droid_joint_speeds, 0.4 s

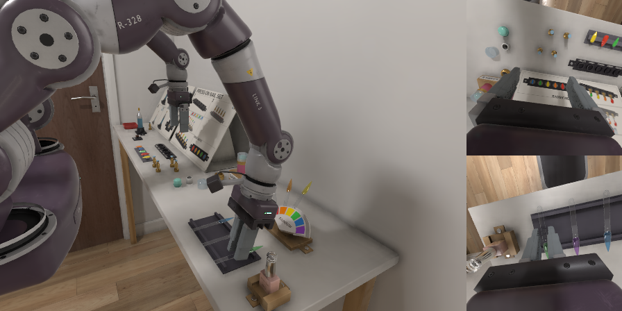R joints 4 39 15 97 0 45 -1, 414 -212 878, -26 1 -96, 3 100 0, 18. L joints 16 23 15 88 0 54 -16, 473 306 1016, 0 0 -100, 0 100 0, 94. Torso joints 700. Base. Camera 178 -574 1231, 48 81 -33, 86 -50 4

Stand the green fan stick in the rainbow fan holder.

[0.00, 0.03, 0.01, -0.02, 0.00, -0.02, 0.00, 0.81, 0.00, 0.00, 0.00, 0.00, 0.00, 0.00, 0.00, 0.00, 0.000, 0.000, 0.000, 0.000]
